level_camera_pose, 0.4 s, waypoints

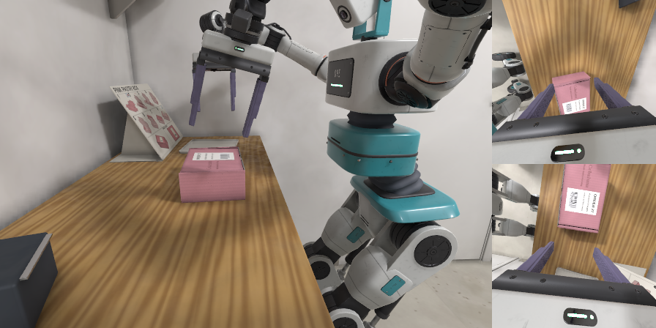R -99 94 910, 2 98 -17, -100 0 -10, 100. L -54 93 569, -27 95 14, -96 -25 -14, 101. Base. Camera 290, 0 30 95, 100 1 0
R475524478502598483400500490100 L486523392473595514404475486101 B500500500

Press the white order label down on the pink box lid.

done
